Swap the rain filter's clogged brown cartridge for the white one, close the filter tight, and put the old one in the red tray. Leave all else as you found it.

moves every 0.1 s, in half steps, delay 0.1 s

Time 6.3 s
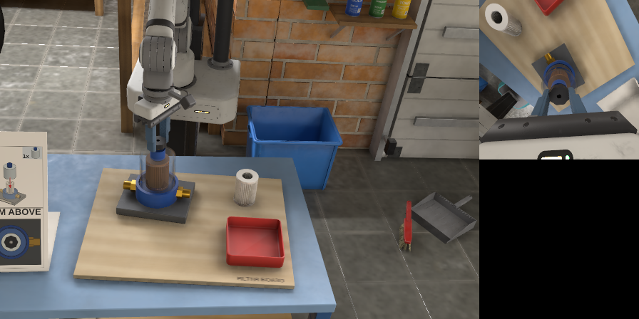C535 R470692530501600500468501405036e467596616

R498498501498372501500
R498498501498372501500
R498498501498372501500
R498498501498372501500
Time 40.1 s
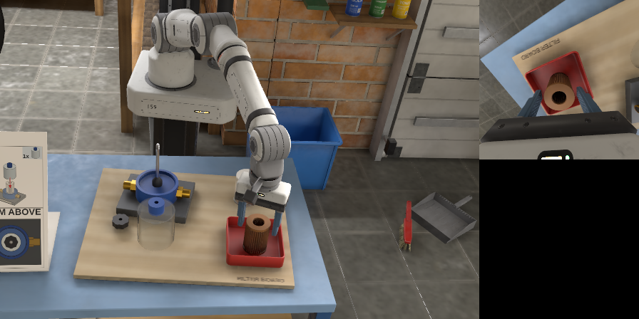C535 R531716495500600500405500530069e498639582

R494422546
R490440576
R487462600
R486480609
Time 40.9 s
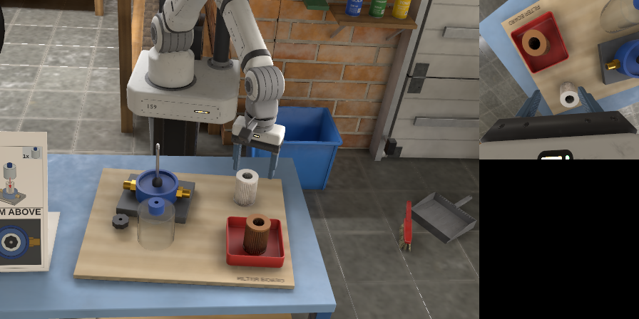C535 R526701528501600499405501530074e491605608

R492546556
R497540528
R499526507
hold
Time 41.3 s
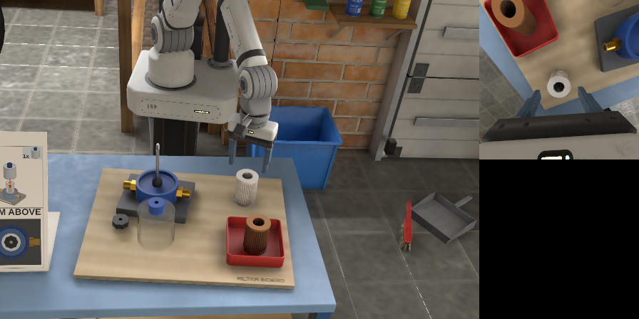C535 R525710538500600500405501530074e491603611

hold
hold
hold
R500514500500500500495
R502530499
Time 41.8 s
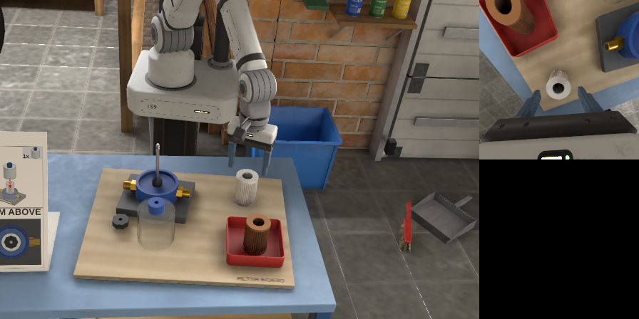C535 R525711538500600500405501530071e492603610

R502546499
R502550499
R500542500
R500530500
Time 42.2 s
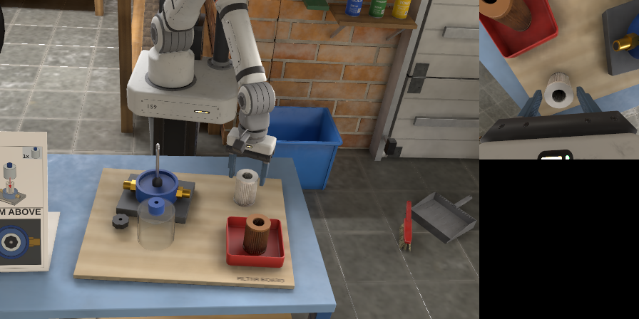C535 R525721538500600500405500530069e493607606

R500514500
hold
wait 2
R500500500500500500460
R500500500500500500460
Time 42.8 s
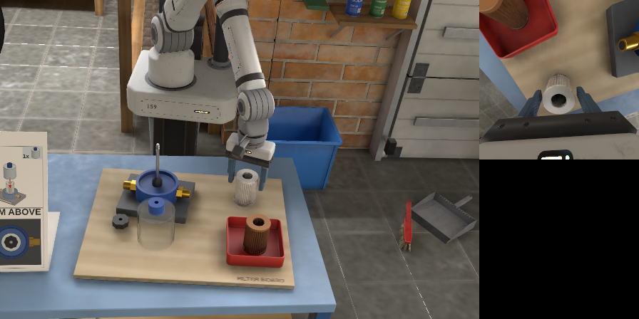C535 R525723538500600500405500530069e494608606

R500500500500500500460
R500498500500500500460
R500498500500500500460
R500500500500500500490
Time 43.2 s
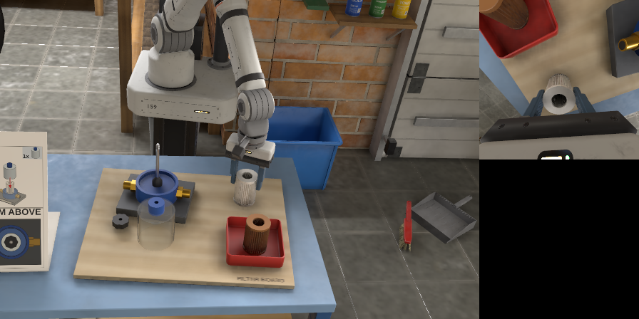C535 R525723538500600500405500530055e494608606

R500486500500500500490
R498460501500500500490
R496428500
R488400498
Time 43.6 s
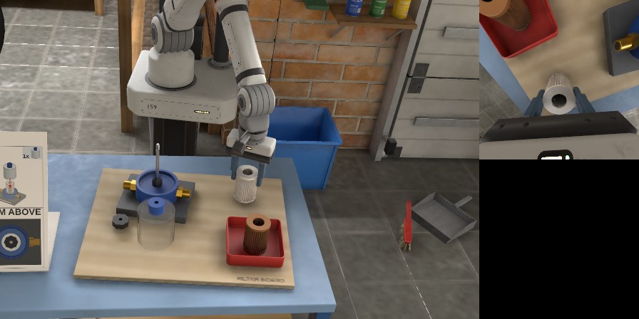C535 R525713537501600500405501530055e492605608

R477388497
R463386494
R445394493501500502500
R428404490
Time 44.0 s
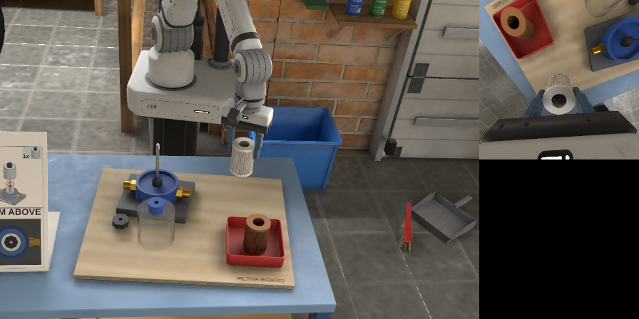C535 R516690536500600500405500530055e486597617

R414418487
R402434486
R393450485
R386464484
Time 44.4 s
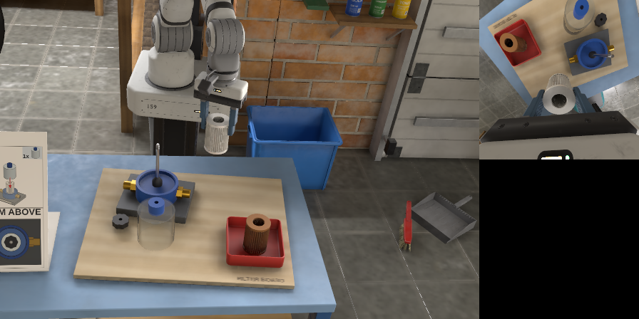C535 R498679534500600500405500530055e477593621

R384476485
R384488485
R400494487
R424496490
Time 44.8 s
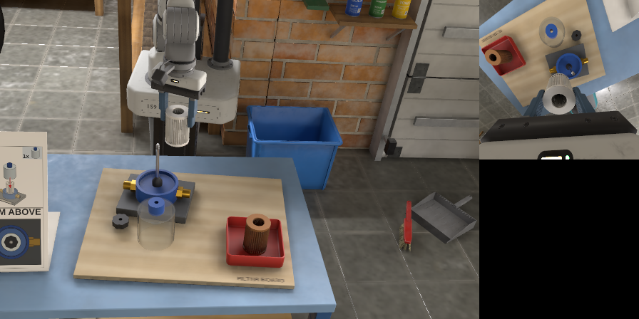C535 R476675531500600500405500530055e469593621

R456498493
R481500497
hold
hold
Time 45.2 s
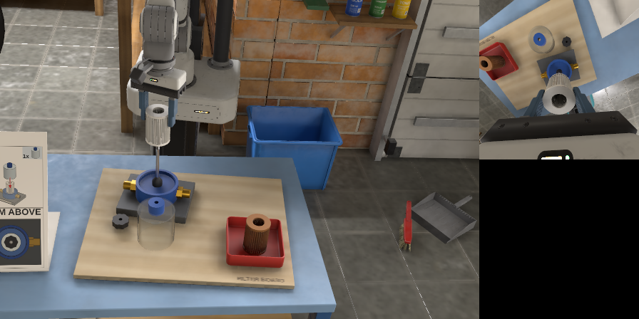C535 R470675530500600500405500530055e467593621

R501522502
R501548502
R500580500
R500596500
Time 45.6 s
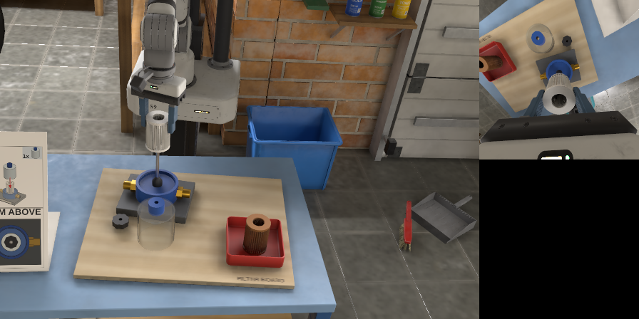C535 R470684530500600500405500530055e467594618

R499602503
R499594503
R501576502
R500556500
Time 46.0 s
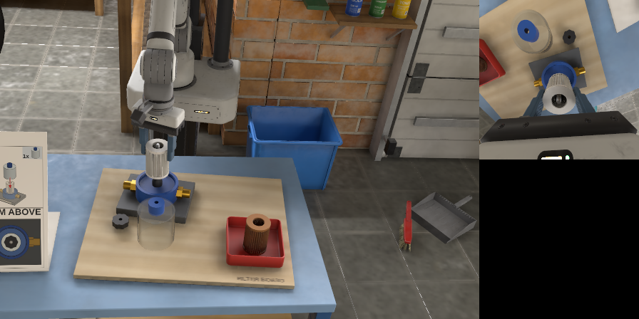C535 R470703530500600500405500530055e467598611

R500538500
R500522500498500501514
R500510500
hold
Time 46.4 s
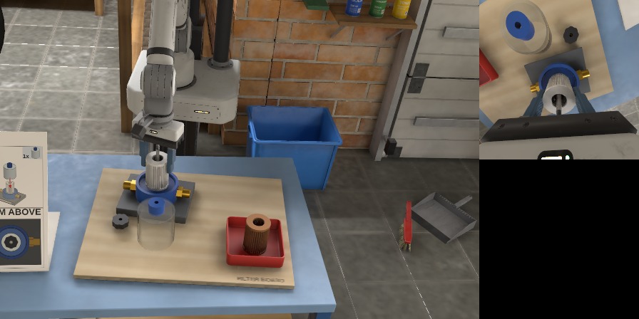C535 R470709530500600500405500530059e467600609

hold
hold
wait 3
R501480502
R500456500
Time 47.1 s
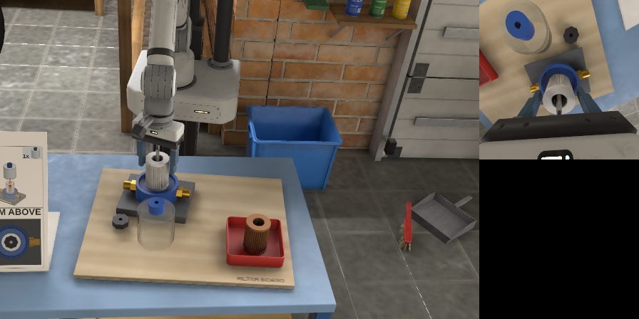C535 R470709530500600500405500530069e467600610

R500428496
R502414488500500500485
R503420466
R506436439
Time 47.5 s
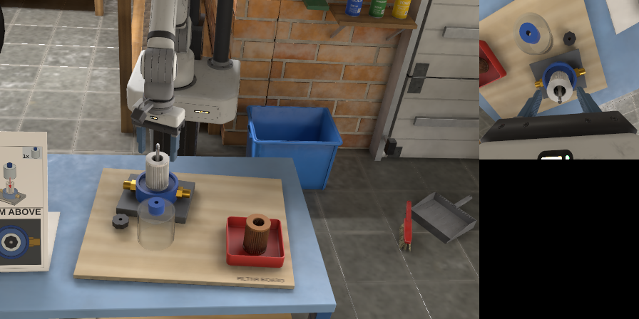C535 R470694529500600499405500530069e467597614

R508464414502500499500
R510484402
R509510400
R509532406
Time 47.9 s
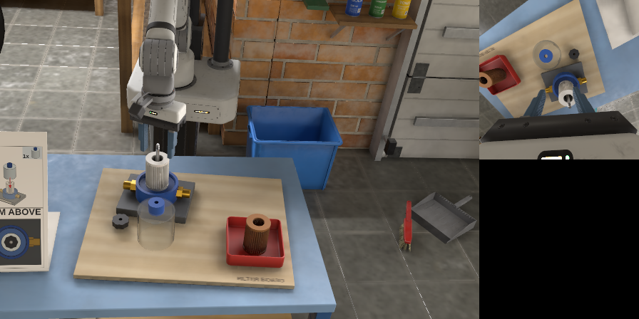C535 R472688509500600500405500530054e468607600

R507558427
R505570452
R503562477
R502546490
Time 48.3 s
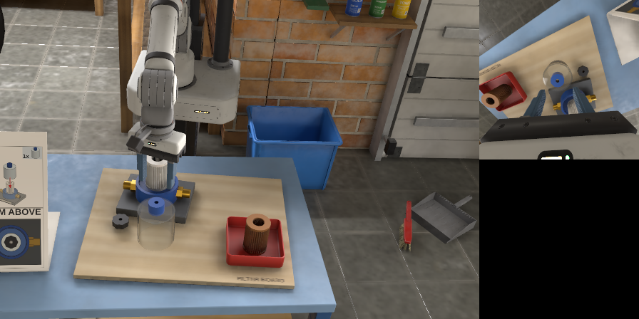C535 R473700498500600501405500530054e469619589

R501524497
hold
hold
hold
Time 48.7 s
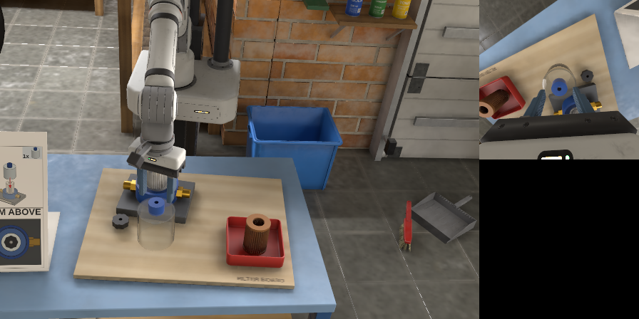C535 R473703498500600500405500530054e469620588

hold
R500520500500500500495
R499538503
R499546503
R500536500
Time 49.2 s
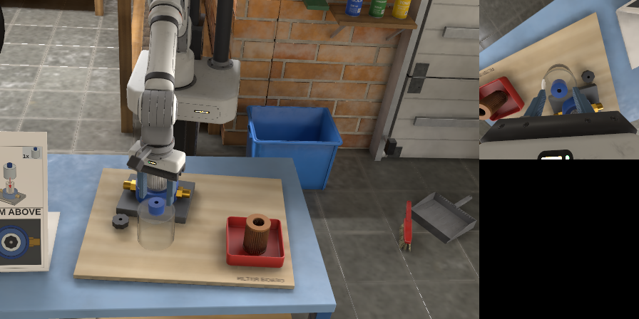C535 R473708498500600500405500530049e469622587

R500520500
R500508500
hold
hold
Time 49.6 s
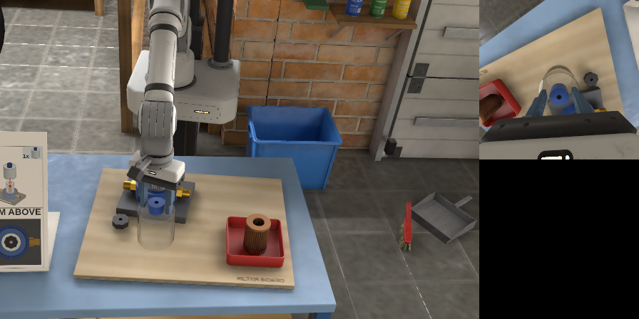C535 R473712498500600500405500530049e469623586

hold
R500500500500500500460
R501500502500500500460
R500500500500500500460
R500498500500500500460
R500498500500500500465
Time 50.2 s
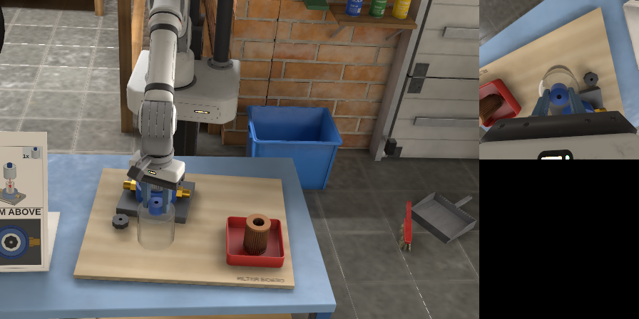C535 R473712498500600500405500530035e469623586

hold
R500494500
R500474500
R500448500
R500414500
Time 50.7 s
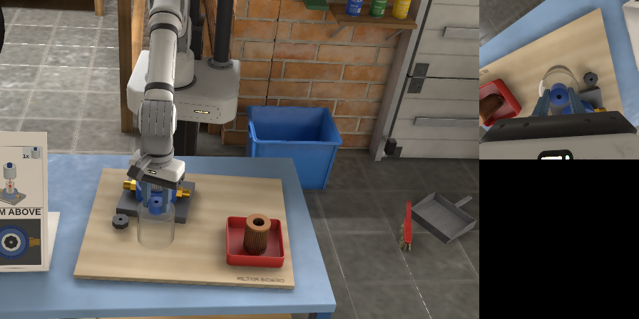C535 R473709498500600500405500530034e469621587

R501394502
R500382504
R499384513
R497386528
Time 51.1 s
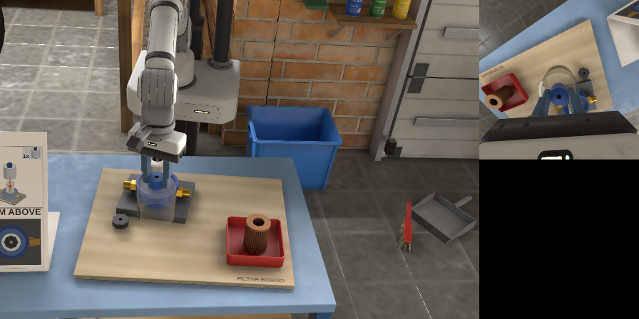C535 R473685499500600500405500530034e469615592

R496394545
R494412570
R492434591
R489460605
